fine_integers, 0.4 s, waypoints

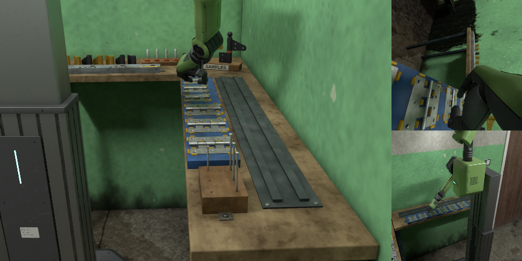R 235 -429 60, 57 -33 -75, 52 86 1, 9, tips 17 30 107, 18 64 108, 6 44 72, -10 40 66. Base. Camera -1047 -430 406, 93 0 -37, 0 -100 0
23506,-42859,6038,6560,23446,-2354,885,1720,3045,10694,1756,6424,10769,629,4436,7224,-982,3993,6602,0,0,0

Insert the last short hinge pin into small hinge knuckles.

17824,-47380,10013,1230,22112,-1244,880,1725,3050,10714,1767,6444,10762,620,4341,7393,-986,4025,6569,1,0,1
